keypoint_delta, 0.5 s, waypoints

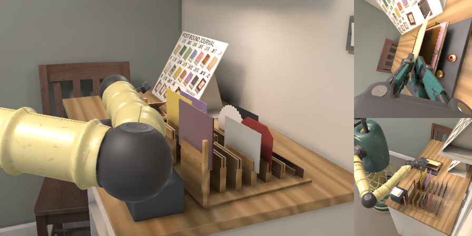R -152 363 1228, 2 42 91, 16 89 -42, 8. Base. Camera 463, 0 31 95, 100 0 0

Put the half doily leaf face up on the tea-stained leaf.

R500489476499498501501506495 B500500500
